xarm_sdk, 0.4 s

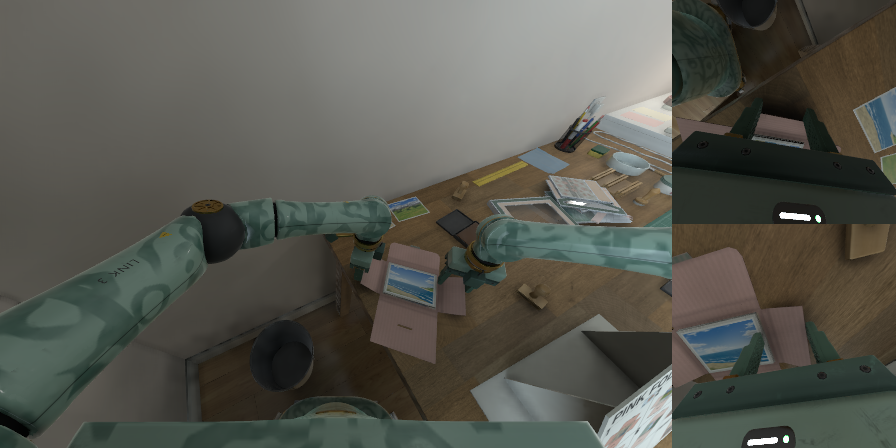R 412 -312 38, 2 3 -100, -32 -95 -3, 59. L 464 -71 36, 0 1 -100, 95 -32 0, 58. Base. Head 0 50. Camera 155 0 588, 64 0 -77, 0 -100 0
right.set_servo_cartesian([412.2, -312.0, 38.1, -178.1, -0.5, -18.4])
right.set_gripper_position(457)
left.set_servo_cartesian([464.3, -70.8, 36.5, 180.0, -0.7, 71.5])
left.set_gripper_position(447)
base.move(0.0, 0.0, 0.0)
head.move(0.0, 50.0)

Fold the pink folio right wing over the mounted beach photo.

right.set_servo_cartesian([421.1, -284.4, 62.4, -177.2, -0.4, -18.4])
right.set_gripper_position(450)
left.set_servo_cartesian([454.8, -98.5, 61.4, 180.0, 0.0, 71.4])
base.move(0.2, -0.1, 0.0)
